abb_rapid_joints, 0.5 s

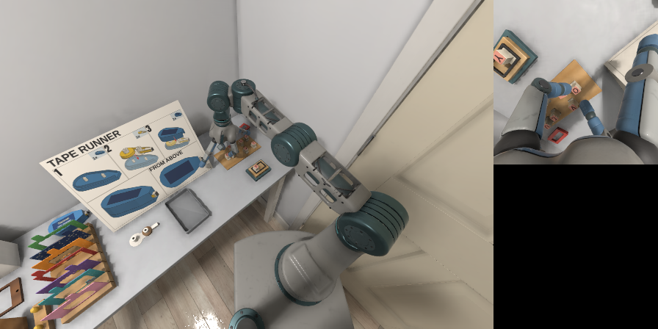R joints 60 -99 71 19 -49 90 46, 517 221 65, 1 0 -100, 76 66 0, 28, tips 0 -24 157, 124 0 138, 0 24 157, -124 0 138. Torso joints 524. Base. Camera 12 160 684, 57 -3 -82, -4 -100 0
MoveAbsJ [60.3,-98.5,70.6,19.0,-48.9,90.3,46.2], vmax, fine, tool0;
g_MoveTo 28.3;
Set_thumb [0.0,-23.6,157.1];
Set_index [123.9,0.0,138.3];
Set_middle [0.0,23.7,157.5];
Set_ring [-123.8,0.0,138.4];
Set_torso [523.5];
Set_base [0.0,0.0,0.0];

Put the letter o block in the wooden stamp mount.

MoveAbsJ [61.9,-98.5,71.7,20.8,-47.7,86.4,47.7], vmax, fine, tool0;
Set_index [123.4,0.0,138.3];
Set_middle [0.0,23.7,157.4];
Set_ring [-123.3,0.0,138.2];
Set_base [0.1,0.0,0.0];
